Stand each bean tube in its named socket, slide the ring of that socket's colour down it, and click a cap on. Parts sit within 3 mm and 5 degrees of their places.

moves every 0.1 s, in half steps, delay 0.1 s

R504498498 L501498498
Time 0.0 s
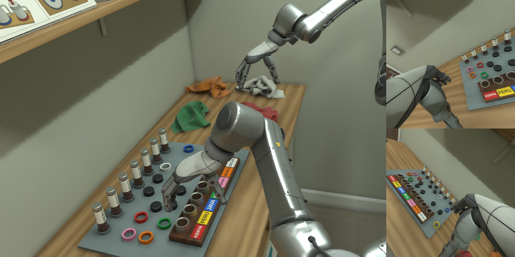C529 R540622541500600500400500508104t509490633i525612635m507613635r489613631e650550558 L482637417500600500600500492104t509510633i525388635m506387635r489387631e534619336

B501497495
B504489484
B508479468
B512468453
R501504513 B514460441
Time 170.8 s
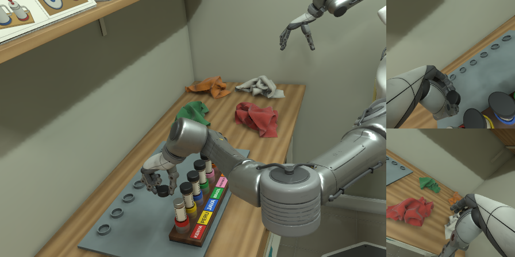C529 R594622623500600499414500550104t509490633i525612635m507613635r489613631e701550591 L457658458499600500593501463031t515474634i526427635m507427635r489455561e528603372

L548492451t501484496
L532514466t501485496
L516516482t501485496
Lt501484496
L503500500t501483496
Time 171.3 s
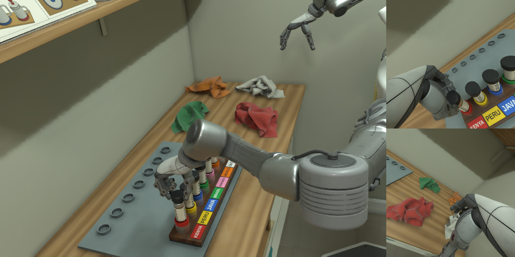C529 R594622623500600500414500550104t509490633i525612635m507613635r489613631e700550591 L467656447499600500593501462031t515474634i526427635m507427635r489454560e540593363

L503498500t501481495i499509497m499509497
Lt501481495i499509498
L501502498t501481495
L501506498t501480495i498510498
L502514501t501481495
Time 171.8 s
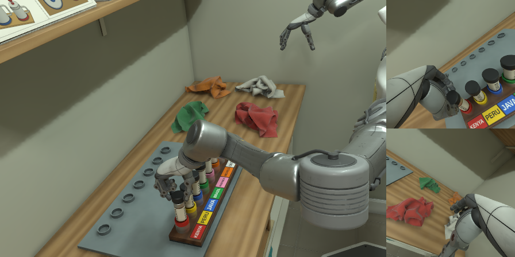C529 R594621623500600500414500550104t509490633i525612635m507613635r489613631e701550591 L467657447500600500593500462030t515474634i526427635m506427635r489454560e540593363

L502516501t501481495m500509497
L503510500t501482495i499509497
Lt500482495
Lt500482496
Lt500481495
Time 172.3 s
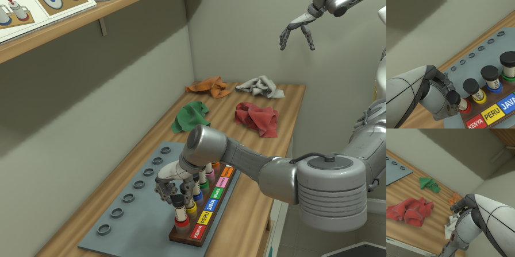C529 R594621623500600500414500550104t509490633i525612635m507613635r489613631e701550591 L467660447500600500593500462030t515474634i526427635m506427635r489454560e540594363

L501500498t500485497i499507499m500507498
L501502498t500495499i500502499m500502499
L503502500t500501500i500499500m500499500
L503502500
Lt500501500i500499500m500499500
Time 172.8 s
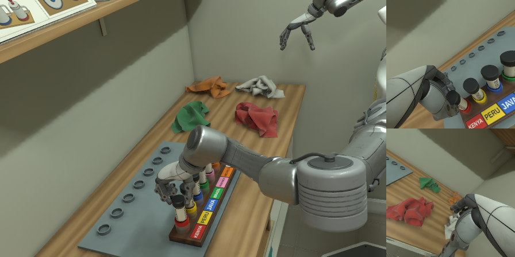C529 R594621623500600500414500550104t509490633i525612635m507613635r489613631e701550591 L467660447500600500593500462033t514475634i526426635m507426635r489454560e540594363

Li500499500m500499500
L502496501t500503500i500497500m500497500
L502482501t499505500i500495500m500495500r500501503
L503466500t499503500m500495500r500501506
L503460500i500497500r500501506
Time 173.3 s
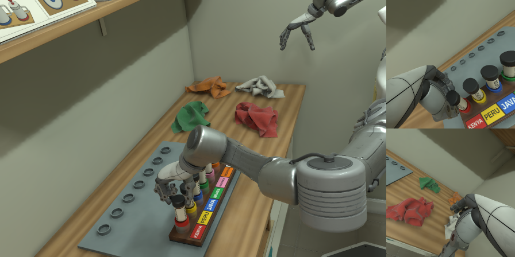C529 R594622623500600500414500550104t509490633i525612635m507613635r489613631e701550591 L467659447500600500593500462039t514478634i526422635m507422635r489454561e540594363

L503462500r500501506
L501474498r500501505
Lr500501504
hold
hold
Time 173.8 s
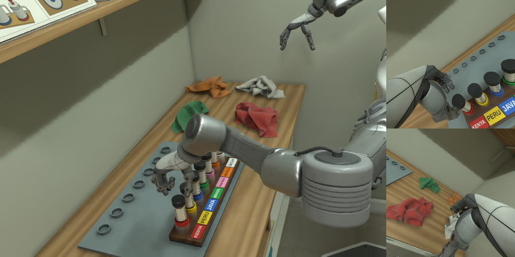C529 R594622623500600500414500550104t509490633i525612635m507613635r489613631e701550591 L467652447500600500593500462044t514479634i526420635m507419635r489456571e541592363

Lt500497500i500495501m500499500
Lt503483500i501478499m500486503r500501507
Lt508455494i502456492m500459501r498492536
Lt513433478i502440475m499436489r495447558
Lt514434467i501451473m498441479r491399534
Lt509461475m498459476r491399495
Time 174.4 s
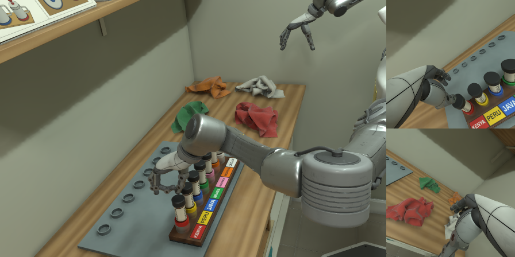C529 R594621623500600500414500550104t509490633i525612635m507613635r489613631e701550591 L467652447500600500593500462045t523425624i528364621m506365632r484428625e541592363

Lt504485488i501489489r498439474
Lt500499498i499500500m500494495
Lt499507502i493524519m499523515r502505504
Lt497522497i489559532m499575520r503549524
Lt495541487i492587524m501606485r506596505
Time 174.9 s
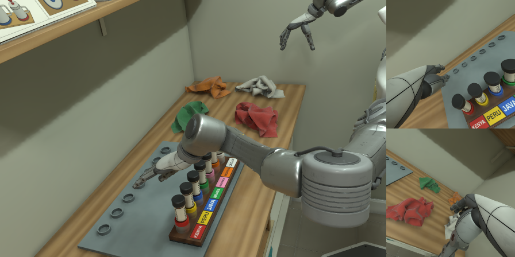C529 R594621623500600500414500550104t509490633i525612635m507613635r489613631e701550591 L467652447500600500593500462037t529401606i526352613m505343619r481346608e541592363

Lt494545482i498577507m503585454r507595462
Lt496530486i501545497m503539453r506558445
L502498501i501518497
Li500504499m500502492r501502489
Lt500502499m500500495r500500494
